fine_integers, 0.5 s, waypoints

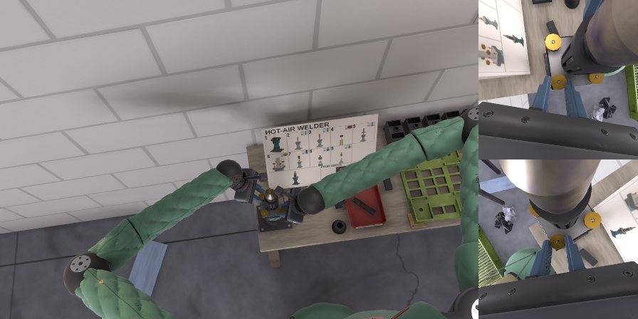R 563 7 211, 22 36 -91, 85 -53 0, 23. L 644 68 211, -22 -37 -91, -85 53 -1, 24. Camera 209 124 1621, 39 -2 -92, -32 -94 -11
56252,709,21121,-25163,-13960,-5543,2315,64397,6751,21120,13302,-24021,3096,2357

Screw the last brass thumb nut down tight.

56011,971,20992,-29021,-6591,-6317,1258,64530,6429,21088,5909,-26510,1435,1210
